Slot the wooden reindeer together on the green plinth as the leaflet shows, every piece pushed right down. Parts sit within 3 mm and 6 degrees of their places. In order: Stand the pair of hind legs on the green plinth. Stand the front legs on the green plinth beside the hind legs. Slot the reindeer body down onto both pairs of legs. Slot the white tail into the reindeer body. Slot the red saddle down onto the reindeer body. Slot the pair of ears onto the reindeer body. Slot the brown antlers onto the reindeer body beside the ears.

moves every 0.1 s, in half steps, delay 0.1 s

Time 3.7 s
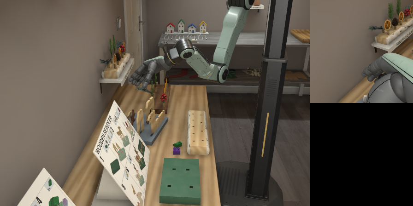C524 R479634605439568459454512588115t519487648i527625649m505626650r484626645e579641656

hold
R500496500
R500484500e500486500
R500470500e500468500
R500458500e500458500
R502450501e497456498
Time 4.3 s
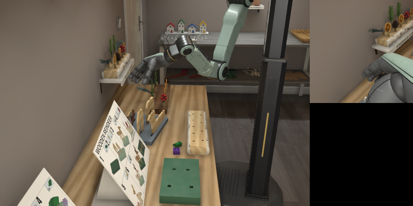C524 R479627605439568459454512588115t519487648i527625649m505626650r484626645e579636656

R500450500e498458496
R500458500e498460499
R500462500e500460500
R500462500e502460501
R500460500e500460500
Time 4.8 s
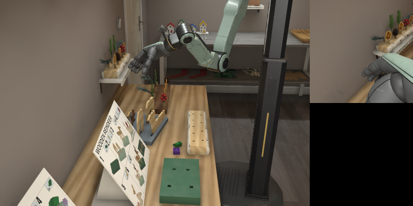C524 R479616605439568459454512588115t519487648i527625649m505626650r484626645e578626655

R502460501e500460500
R500460500e500460500
R500462500e500460500
R500464500e502462501
R500474500e504464505
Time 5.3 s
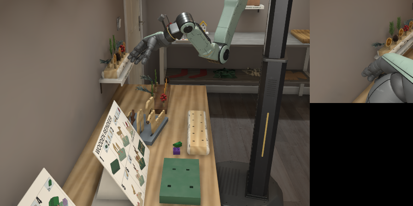C524 R479605605439568459454512588115t519487648i527625649m505626650r484626645e578615655

R500488500
hold
hold
hold
hold
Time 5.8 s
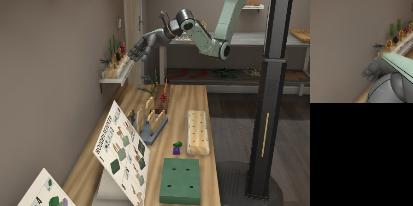C524 R479603605439568459454512588115t519487648i527625649m505626650r484626645e579611656

R507500525509498501500t500501500i500499500m500499500r500499500
R511504553516498502500t500504501i500496501m500496500r500496500
R515512575518498498500t500507501i500493501m500492500r500492500
R519518590517500493500t500510501i500491501m500490500r500490500
R521522597518502488500t500511500i500490500m500489500r500489500
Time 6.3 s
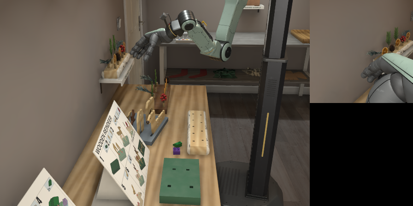C524 R483606620441574467453502588104t520494649i527617650m505618650r484618645e583615664

R521522597517502487500t500511500i500490500m500489500r500489500
R521522594515502486500t500511500i500490500m500489500r500489500
R522524595516502485500t500511500i500490500m500489500r500489500
R522522595516502485500t500511500i500490500m500489500r500489500
R524520594515504483500t500510500i500490500m500489500r500489500
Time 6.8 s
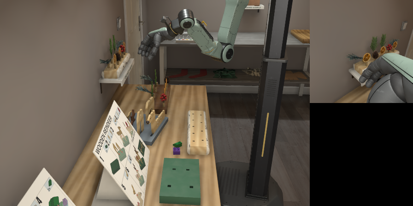C524 R489612648451585479454495589070t520512649i527601650m505601650r484601645e589620676

R525520595513504485500t500510500i500490500m500489500r500489500
R525522595515504483500t500510500i500490500m500489500r500489500
R525520595515504483500t500509500i500489500m500489500r500489500
R525520595513506482500t500509500i500494500m500495500r500495500
R525520595513506482500t500503500i500494500m500496500r500496500
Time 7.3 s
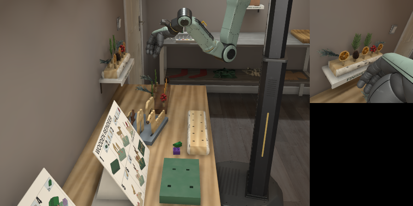C524 R497618675465593492456491589040t520526649i527586650m505585650r484585645e595622685

R525518595513504482500t500503500
R526520593513504482500t500502499i500496499
R528518594513506482500t500509498i500494498m500496499
R529518593513506482500t500501500i500500499m500499500
R528518592513506482500i500502501
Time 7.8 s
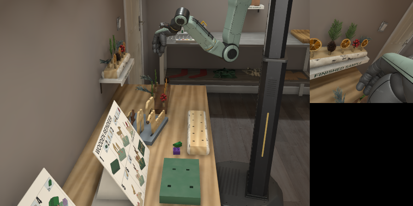C524 R505624701482598503458489590028t520533648i527579649m505581649r484583645e600623691

R528518594511506481500i500503501m500502500
R528518594512506479500m500501500
R528518594512506479500
R530516595511506481500
R531516594510506480500
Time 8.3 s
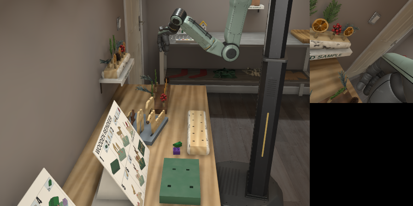C524 R514629728501599513460489591034t520530649i527582650m505583650r484583645e602623694

R531516594511506478500
R531516594511506478500
R529516593511504478500
R529516593510504475500
R532516595510506475500
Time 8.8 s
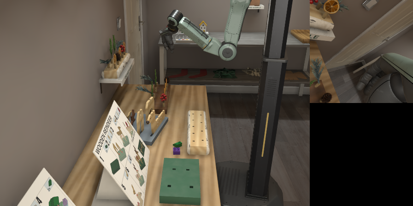C524 R523633752521596520462490592034t520530649i527582650m505583650r484583645e600623696

R532516595509506474500
R531516594507506473500
R530516591507506470500
R530514585505506469500
R520512561500504473500
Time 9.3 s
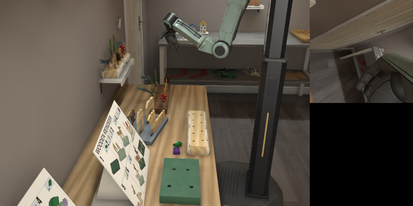C524 R534638778547586522465495594034t520530649i527582650m505583650r484583645e594622702

R508510533498502479500
R502504514501500488500
hold
R498498499500500500500
hold
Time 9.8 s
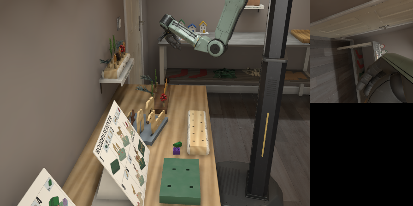C524 R537639784558579521466500594034t520530649i527582650m505583650r484583645e588620707

hold
hold
hold
B499500502
B497500507
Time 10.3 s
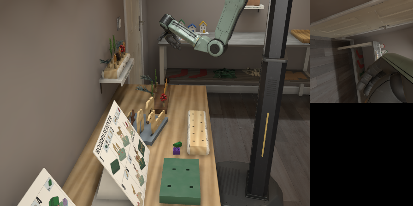C524 R537639784558579520466501594034t520530649i527582650m505583650r484583645e588620707

B493500515
B489500523
B485500530
B482499537
B479499544
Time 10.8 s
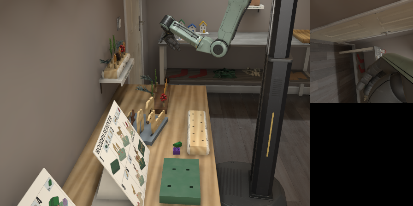C524 R535639775556579525459501591034t520530649i527582650m505583650r484583645e591620703

R500500497 B476499549
B473499553
B471499558
B470498561
B469498564
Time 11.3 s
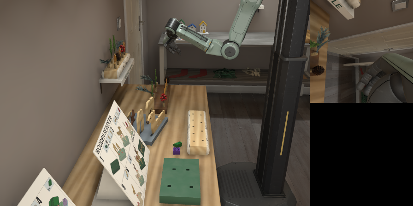C524 R533639750550579536441501581034t520530649i527582650m505583650r484583645e603620692

B468498564
B468498565
B468498566
B468498564
B469498562
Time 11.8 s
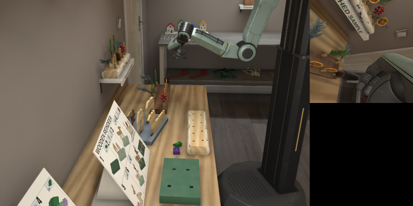C524 R538639720539579547423500563034t520530649i527582650m505583650r484583645e620620681

B471498559
R498500501 B473498555
B475498549
B477499544
B481499538
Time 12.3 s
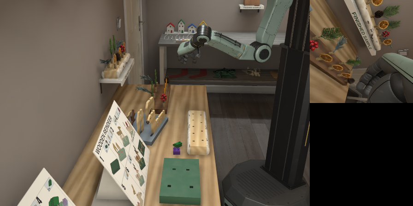C524 R549639695527579555410500544034t520530649i527582650m505583650r484583645e640620675

R500500502 B484499533
B487499526
B491499518
R498500502 B495499511
B500499505
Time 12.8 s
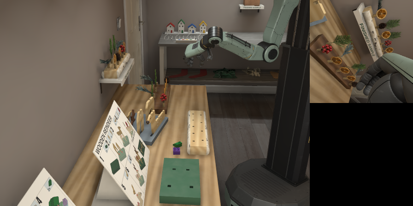C524 R555639686522579557407500536034t520530649i527582650m505583650r484583645e647620675

B507499501
B516499501
B526500502
B535500504
B543500504
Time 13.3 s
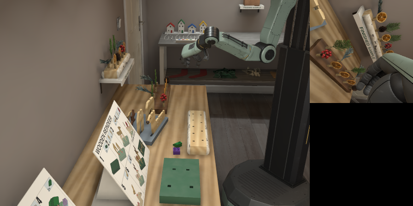C524 R548638683522579557407500536034t520530649i527582650m505583650r484583645e642620672

B550500503
B555500502
B557500502
B558500502
B558500502
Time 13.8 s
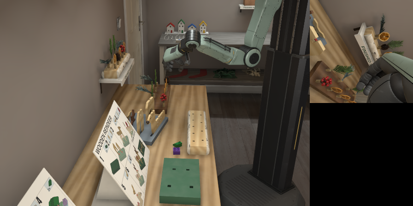C524 R520639665522579557407500536034t520530649i527582650m505583650r484583645e612620653

B556500501
B552500501
B546500501
B539500501
B530500501
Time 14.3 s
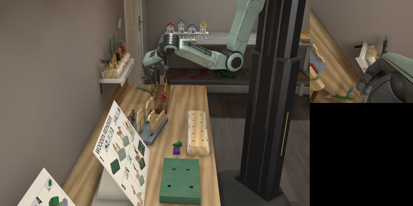C524 R498639652523579557407501536034t520530649i527582650m505583650r484583645e592620641

B521500501
B511500501
hold
hold
hold
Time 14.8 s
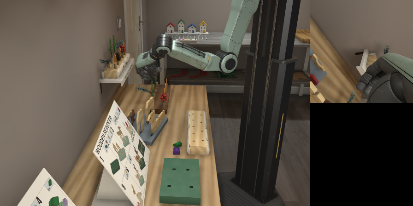C524 R492639647522579557407501536034t520530649i527582650m505583650r484583645e584620636

hold
hold
hold
hold
hold
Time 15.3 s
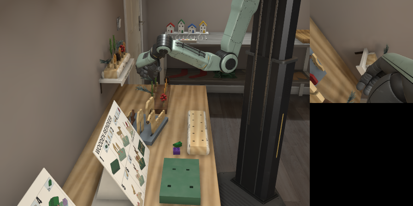C524 R492639648522579557407501536034t520530649i527582650m505583650r484583645e584620636

hold
hold
R493524491
R488548481500498500500
R488562479
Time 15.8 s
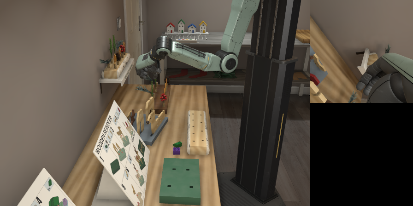C524 R491642647522579557407501536034t520530649i527582650m505583650r484583645e584620636

R490566483500498500500
R493568491
R496570496500496502500
R498570504
R503568510
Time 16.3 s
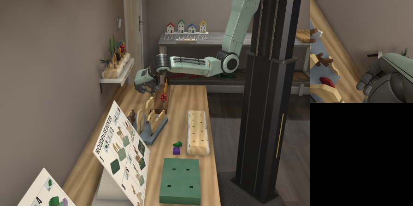C524 R489661644521578558406500534034t520530649i527582650m505583650r484583645e585620636

R505566516
R508560519
R508550517
R505540514
R503532510
